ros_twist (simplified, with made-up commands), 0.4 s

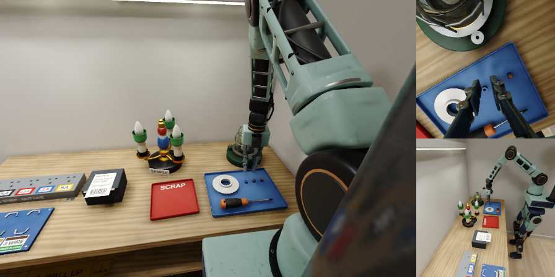R 519 -85 66, 0 0 -100, -24 -97 0, 22. Base. Camera -87 187 580, 85 -13 -51, -14 -99 2

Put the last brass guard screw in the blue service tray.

twist: {linear: {x: 0.160, y: 0.108, z: 0.037}, angular: {x: 0.00, y: 0.01, z: -1.55}}
gripper: {position: 0.022}
cmd_vel: {linear: {x: 0.000, y: 0.000}, angular: {z: 0.000}}
